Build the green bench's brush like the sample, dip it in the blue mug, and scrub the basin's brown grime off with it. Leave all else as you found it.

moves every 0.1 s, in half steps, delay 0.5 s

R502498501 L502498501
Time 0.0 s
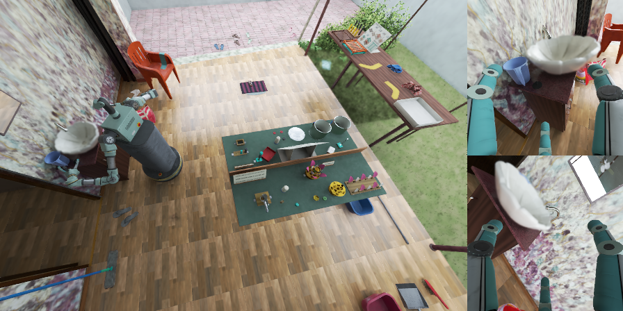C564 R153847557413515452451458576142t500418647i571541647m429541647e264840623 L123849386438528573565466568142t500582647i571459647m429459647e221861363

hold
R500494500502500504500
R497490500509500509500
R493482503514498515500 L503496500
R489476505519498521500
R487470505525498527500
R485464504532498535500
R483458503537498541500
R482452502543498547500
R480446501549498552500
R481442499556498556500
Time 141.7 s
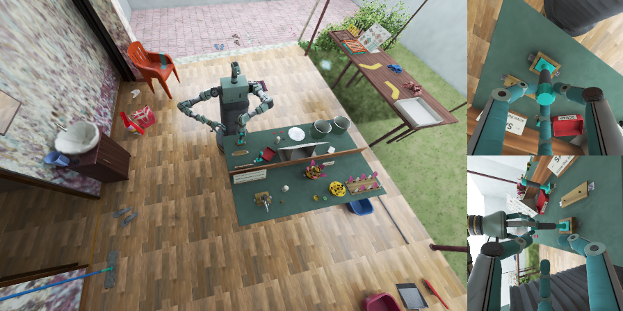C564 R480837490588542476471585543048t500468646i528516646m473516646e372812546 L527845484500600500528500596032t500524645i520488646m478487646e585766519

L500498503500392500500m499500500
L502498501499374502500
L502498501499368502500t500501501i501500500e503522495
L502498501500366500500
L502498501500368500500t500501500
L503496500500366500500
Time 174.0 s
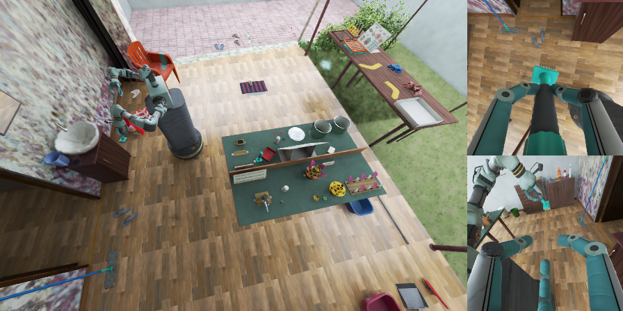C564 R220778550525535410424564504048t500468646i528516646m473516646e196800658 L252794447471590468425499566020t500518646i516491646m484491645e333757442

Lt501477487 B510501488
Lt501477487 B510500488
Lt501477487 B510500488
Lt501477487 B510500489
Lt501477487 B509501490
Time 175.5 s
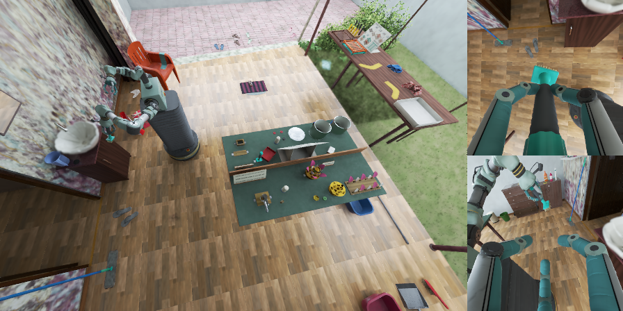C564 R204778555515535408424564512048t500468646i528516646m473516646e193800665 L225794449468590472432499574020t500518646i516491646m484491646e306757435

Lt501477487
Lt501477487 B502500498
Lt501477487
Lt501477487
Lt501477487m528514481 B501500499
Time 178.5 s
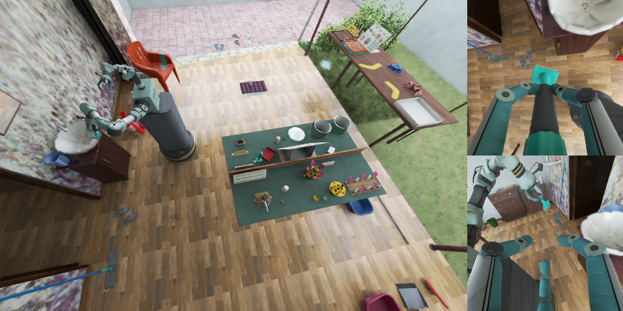C564 R186778564502535406427564522048t500468646i528516646m473516646e190800674 L192794456464590476443499582020t500518646i516491646m484491646e269757431

Lt501477487 B510500489
Lt501477487 B511500488
Lt501477487i468520473 B511500488
Lt501477487 B511501488
Lt501477487 B510501487
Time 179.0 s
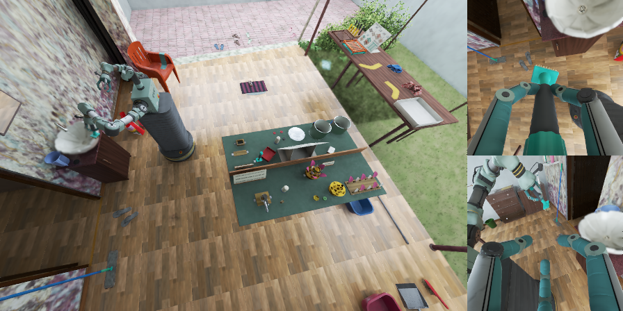C564 R183778565500535406427564524048t500468646i528516646m473516646e190800675 L186794457464590477445499584020t500518646i516491646m484491646e263757431

Lt501477487i468519474 B510501488
Lt502477487 B510500489
Lt502477487 B509500490
Lt502477487 B508500491
Lt502477487 B506501492
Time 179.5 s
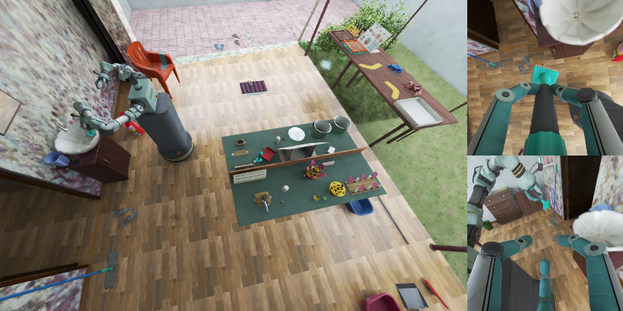C564 R177778568497535406428564527048t500468646i528516646m473516646e189800678 L176794460463590478448499586020t500518646i516491646m484491646e254757431

Lt502477487 B505500494
Lt502477487
Lt502477487 B502500499
Lt502477487
Lt502477487 B502501498
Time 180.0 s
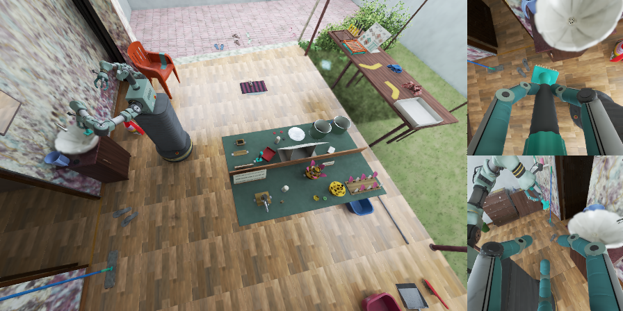C564 R173778571493535407429564530048t500468646i528516646m473516646e189800680 L168794463462590480452499588020t500518646i516491646m484491646e244757431

Lt502477487 B503502497
Lt502477487 B505503496
Lt502477487i468520473 B506504495
Lt502477487 B507505494
Lt502477487i468520474 B507505493
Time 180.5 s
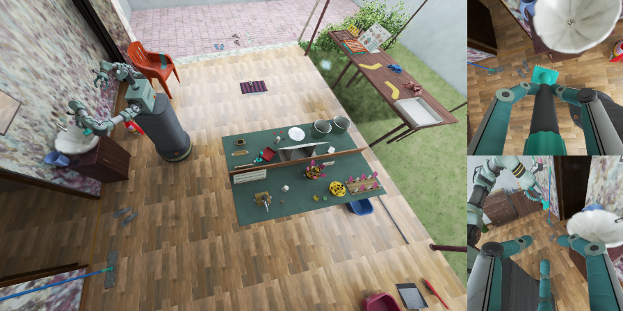C564 R172778572492535407430564530048t500468646i528516646m473516646e188800681 L166794464462590480453499588020t500518646i516491646m484491646e240757431

Lt502477487 B508505492
Lt502477487 B509506492
Lt502477487 B509506492
Lt502477487 B509506492
Lt502477487 B509506492
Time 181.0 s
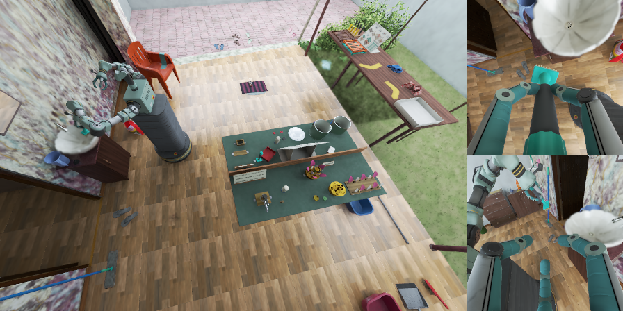C564 R169778572491535407430564531048t500468646i528516646m473516646e188800681 L161794464462590481454499589020t500518646i516491646m484491646e236757430

Lt502477487 B509506492
Lt502477487 B508505492
Lt502477487 B507504493
Lt502477487 B506504494
Lt502477487 B505503496
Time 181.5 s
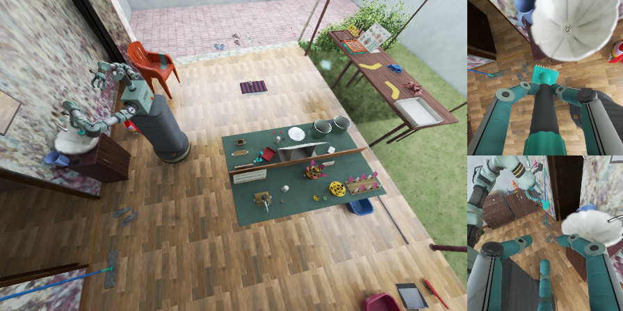C564 R165778571488535407431564533048t500468646i528516646m473516646e187800680 L154794464461590482457499590020t500518646i516491646m484491646e228757428

Lt502477487 B504503497
Lt502477487 B503502498
Lt502477487
Lt502477487
Lt502477487 B502501498
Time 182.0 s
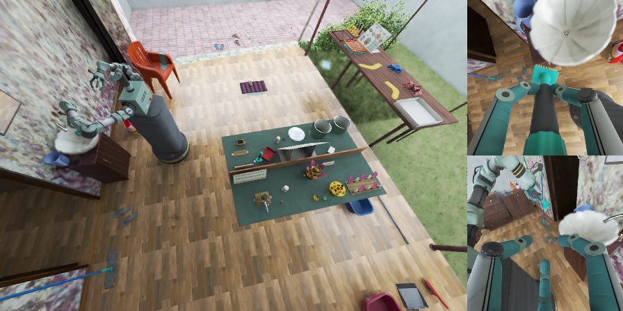C564 R162778571486535408432564535048t500468646i528516646m473516646e186800679 L148794464461590483459499591020t500518646i516491646m484491646e221757426

Lt502477487 B503502497
Lt502477487 B505503496
Lt502477487 B506503495
Lt502477487 B507504494
Lt502477487 B507505493
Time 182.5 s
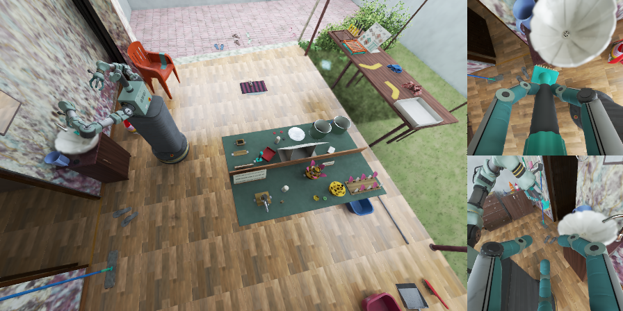C564 R161778571485535408432564535048t500468646i528516646m473516646e185800679 L147794464461590483459499591020t500518646i516491646m484491646e219757425

Lt502477487 B508506492
Lt502477487 B509506492
Lt502477487 B509506492
Lt502477487 B509506492
Lt502477487 B509506491
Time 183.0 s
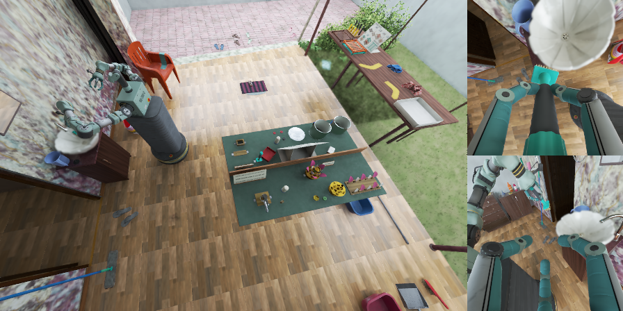C564 R158778571484535408433564537048t500468646i528516646m473516646e185800679 L142794464460590484461499592020t500518646i516491646m484491646e214757425

Lt502477487 B509505492
Lt502477487 B508505493
Lt502477487m527514482 B508505494
Lt502477487 B506504494
Lt502477487 B505503495
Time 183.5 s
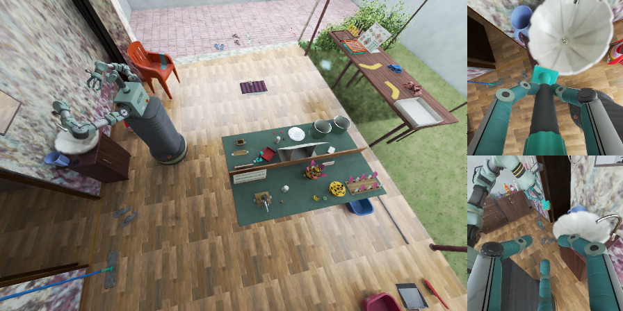C564 R154778571481535408434564539048t500468646i528516646m473516646e184800678 L135794465460590485464499593020t500518646i516491646m484491646e206757423

Lt502477487i468520473 B504502497
Lt502477487 B503502498
Lt502477486
Lt502477486
Lt502477487 B502501498
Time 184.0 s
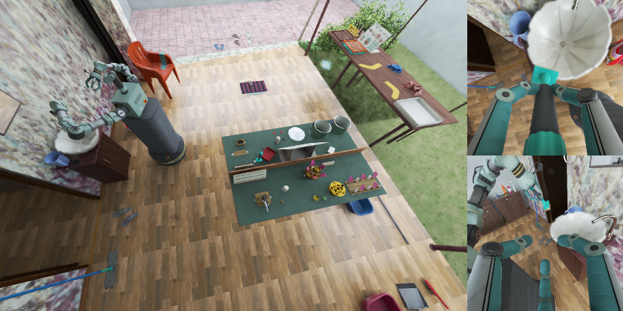C564 R150778571479535409435564540048t500468646i528516646m473516646e183800677 L129794465460590486466499594020t500518646i516491646m484491646e198757422

Lt502477487i468520474 B503502497
Lt502477487 B505503496
Lt502477487 B506504495
Lt502477487 B507505494
Lt502477487 B508505493
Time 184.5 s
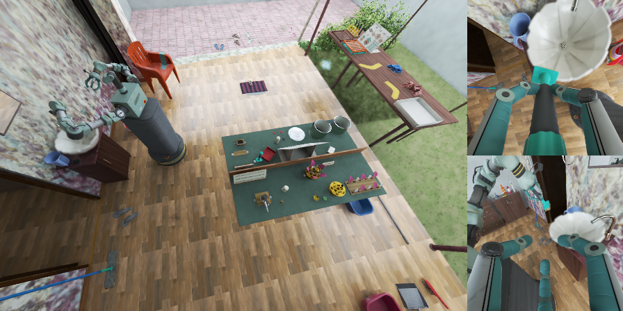C564 R150778571478535409435564540048t500468646i528516646m473516646e182800677 L127794466459590486466499594020t500518646i516491646m484491646e196757422

Lt502477487 B508505492
Lt502477487 B509505492
Lt502477487 B509506492
Lt502477487 B510506492
Lt502477487 B509506491
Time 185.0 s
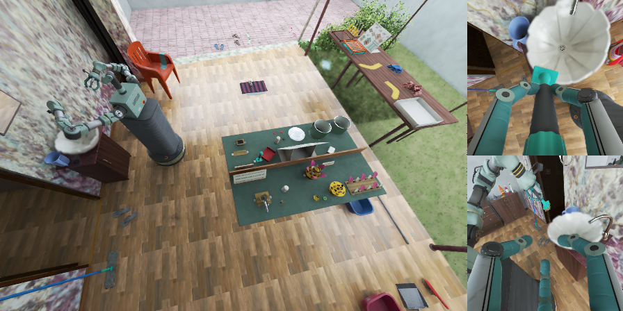C564 R147778572476535409436564542048t500468646i528516646m473516646e181800676 L122794466459590487468499595020t500517646i516491646m484491646e190757421

Lt502477487 B509506492
Lt502477487 B508505493
Lt502477487 B507504494
Lt502477487 B506504494
Lt502477487 B505504495
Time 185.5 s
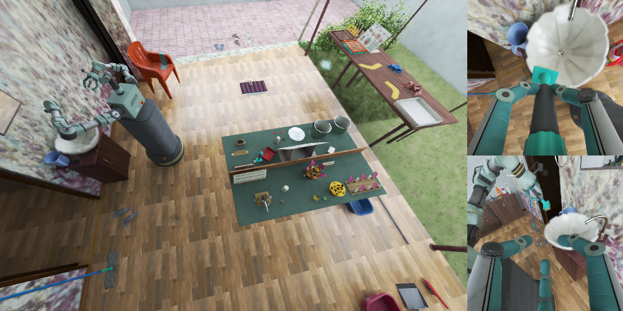C564 R143778572474535410437564543048t500468646i528516646m473516646e180800676 L116794467459590488471499596020t500517646i516491646m484491646e183757420

Lt502477487 B504503496
Lt502477487
Lt502477487
Lt502477487 B501500499
Lt502477487 B502501498
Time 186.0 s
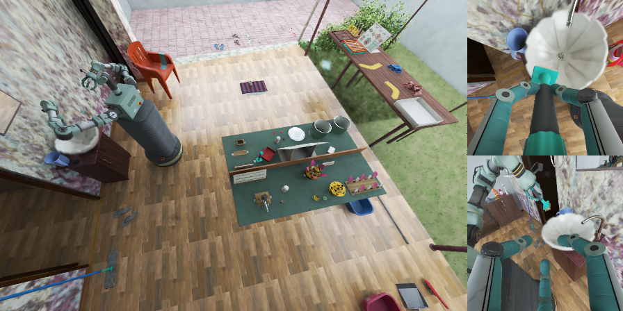C564 R139778573472535411438564545048t500468646i528516646m473516646e179800675 L109794469458590489473499596020t500517646i516491646m484491646e175757420

Lt502477487 B504502497
Lt502477487 B505503496
Lt502477487m528513482 B506504495
Lt502477487 B507505494
Lt502477487 B508505493
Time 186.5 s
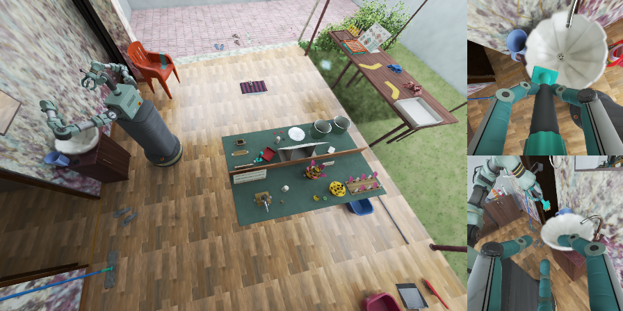C564 R139778573471535411438564545048t500468646i528516646m473516646e179800675 L108794469458590489474499596020t500517646i516491646m484491646e174757420

Lt502477487 B508505492
Lt502477487 B509506492
Lt502477487 B509506492
Lt502477487 B509506492
Lt502477487 B509506492
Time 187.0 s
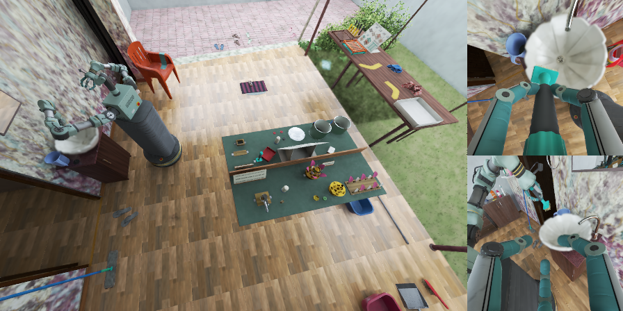C564 R136778573470535411439564546048t500468646i528516646m473516646e178800675 L104794470458590490475499597020t500517646i516491646m484491646e169757420

Lt502477487 B509506492
Lt502477487 B508505492
Lt502477487 B507504493
Lt502477487i468519474 B506504495
Lt502477487m527514481 B505503496
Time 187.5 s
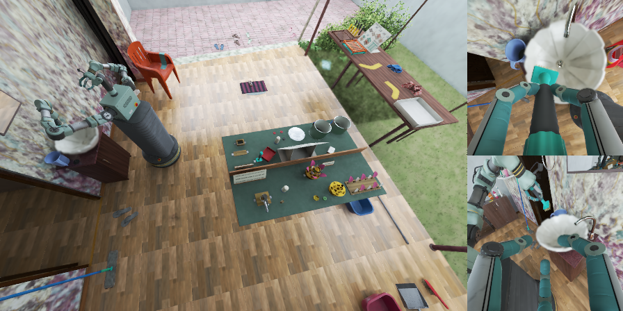C564 R131778574467535412441564548048t500468646i528516646m473516646e177800674 L096794471458590491478499598020t500517646i516491646m484491646e159757419

Lt502477487 B503502497
Lt502477487 B502501498
Lt502477487
Lt502477487 B502501499
Lt502477487 B503502497
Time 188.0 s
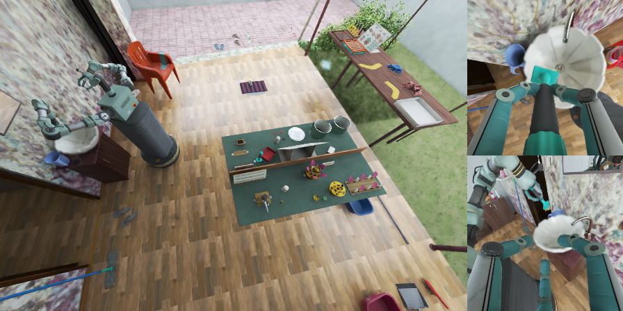C564 R128778574465535413442564549048t500468646i528516646m473516646e176800674 L091794473458590492480499598020t500517646i516491646m484491646e153757419

Lt502477487 B505504495
Lt502477487 B507505493
Lt502477487 B509505493
Lt502477487 B509505492
Lt502477487 B508505493
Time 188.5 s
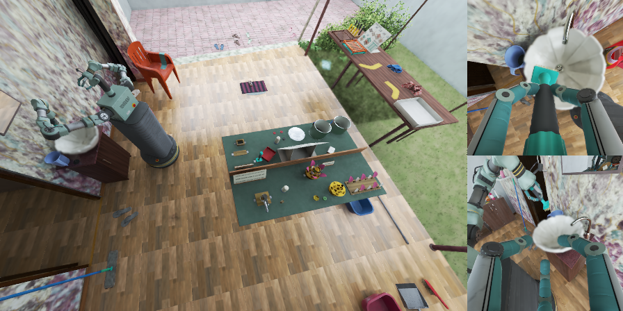C564 R128778575465535413442564550048t500468646i528516646m473516646e176800674 L090794473458590493481499598020t500517646i516491646m484491646e151757419

Lt502477487 B507505493
Lt502477487 B506504495
Lt502477487 B504503496
Lt502477487
Lt502477487i468520473m528513481 B501501499
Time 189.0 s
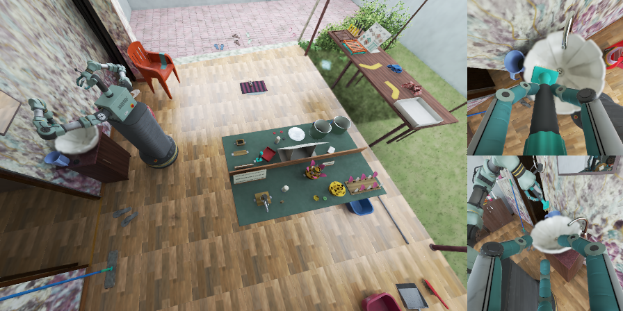C564 R123778576462535414443565551048t500468646i528516646m473516646e174800674 L082794475458590494484499599020t500517646i516491646m484491646e143757420

Lt502477487 B502501500
Lt502477487i469520474 B503503500
Lt502477487 B505504500
Lt502477487 B506505500
Lt502477487 B507506500
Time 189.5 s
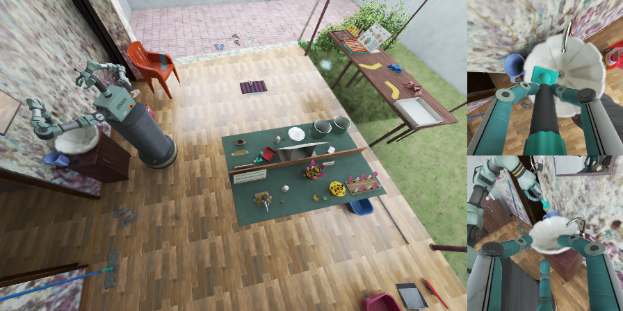C564 R122778576461535415444564552048t500468646i528516646m473516646e174800673 L080794476458590494485499599020t500517646i516491646m484491646e139757420

Lt502477487 B507507500
Lt502477487 B508508499
Lt502477487 B508507499
Lt502477487 B508507500
Lt502477487 B507506500
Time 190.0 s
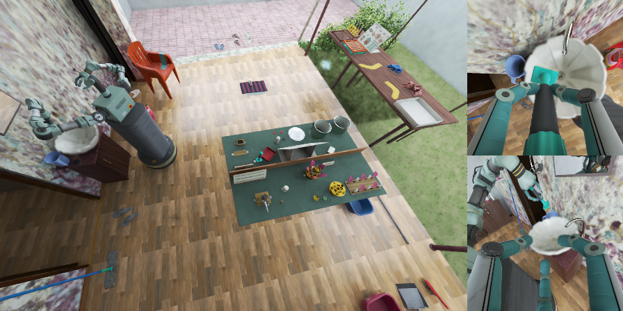C564 R119778575461535415444564552048t500468646i528516646m473516646e172800672 L077794475457590494485499599020t500517646i516491646m484491646e137757419

Lt502477487 B506506500
Lt502477487 B505505500
Lt502477487 B504504500
Lt502477487
Lt502477487
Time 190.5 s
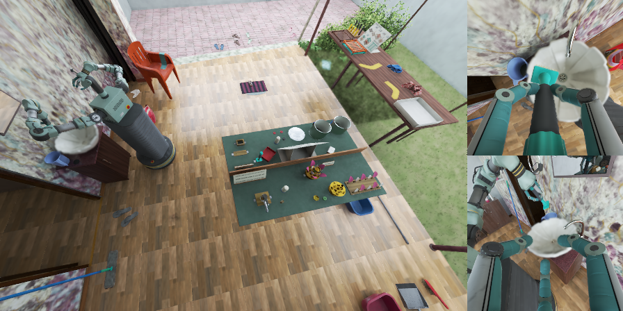C564 R115778572461535415444564552048t500468646i528516646m473516646e167800670 L073794473457590494485499599020t500517646i516491646m484491646e132757417

Lt502477487
Lt502477487
Lt502477487
Lt502477487
Lt502477487
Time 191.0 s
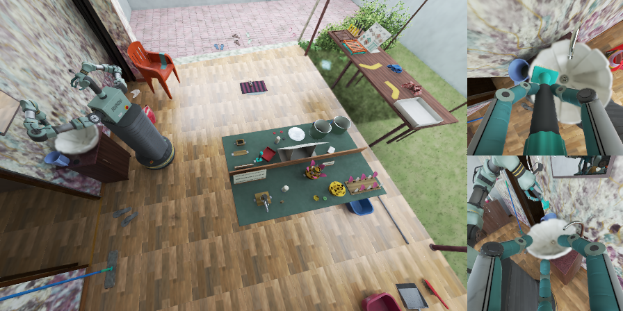C564 R112778571461535415444564552048t500468646i528516646m473516646e164800669 L070794471458590494485499599020t500517646i516491646m484491646e129757415

Lt502477487m527514481
Lt502477487
Lt502477487
Lt502477487
Lt502477487
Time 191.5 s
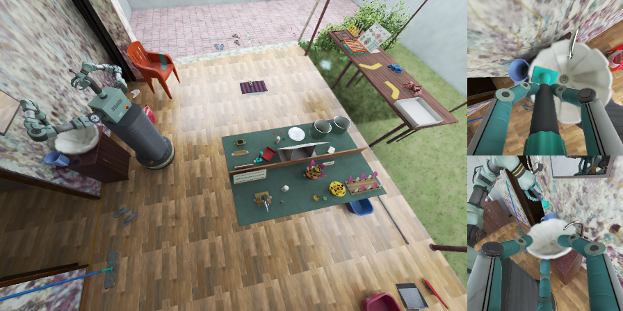C564 R112778571461535415444564552048t500468646i528516646m473516646e164800669 L070794472457590494485499599020t500517646i516491646m484491646e129757416

Lt502477487
L502496497500496500500t502477487
L498494486504486501500t502477487
L491492474507474500500t502477487
L484490460513462499500t502477487e495518494
L481488450516452499500t502477487
L478488445517446500500t502477487
L478488445517444500500t502478487
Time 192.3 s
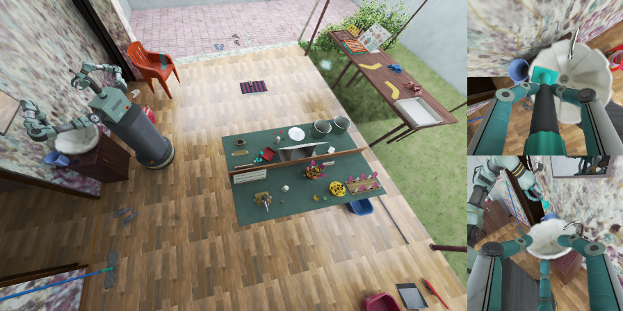C564 R112778571461535415444564552048t500468646i528516646m473516646e164800669 L070794471458590494482499598020t500517646i516491646m484491646e129757415

L478488445517446500500t502478487
L479486443517446500500t502477487
L479486443517446500500t502477487i468519473
L478486445516446499500t502478487
L478488445516446499500t502478487i468519474
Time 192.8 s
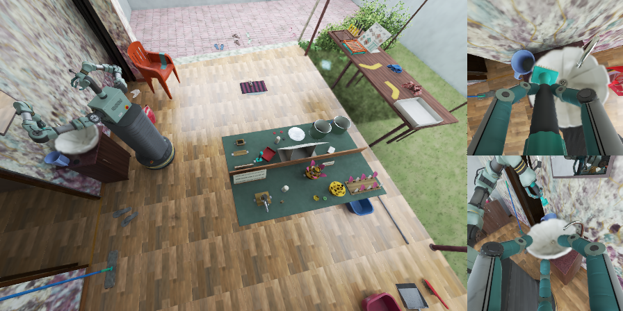C564 R112778571461535415444564552048t500468646i528516646m473516646e165800669 L066793462461592490453489588020t500517646i516491646m484491646e129760414

L478488445516446499500t502478487
L478488445517446500500t502478487
L479486446517446500500t502478487
L480486445517446500500t502478487
L480486445516446499500t502478487
